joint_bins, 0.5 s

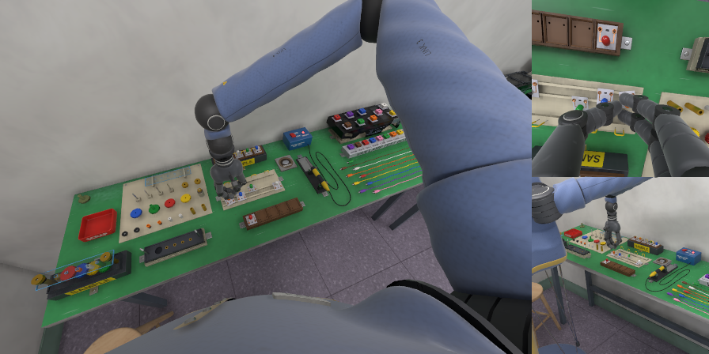R joints 102 9 -116 116 -63 1 84, 571 91 79, -1 1 -100, -34 94 1, 0, tips 0 -9 175, 15 7 177, -15 7 177. Torso joints 723. Base. Head -5 52. Camera 132 -9 731, 61 -5 -79, -8 -100 0

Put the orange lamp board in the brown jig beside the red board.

126 121 125 120 130 128 100 26 128 121 129 128 135 129 128 136 129 128 128 128 128 128 128
